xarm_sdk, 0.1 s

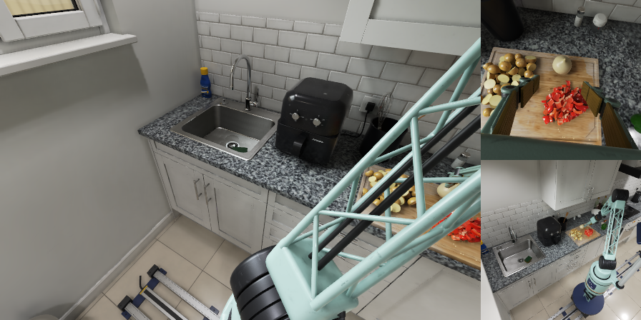R -361 -661 1074, -2 -52 -86, -100 3 1, 105. Base. Camera 25 138 1605, 40 -65 -65, -85 -53 0
arm.set_servo_cartesian([-360.7, -661.2, 1073.9, 179.6, -31.0, -91.6])
arm.set_gripper_position(506)
base.move(0.0, 0.0, 0.0)

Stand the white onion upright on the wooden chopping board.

arm.set_servo_cartesian([-356.8, -629.4, 1088.9, 180.1, -30.2, -91.6])
base.move(-0.1, 0.0, 0.0)
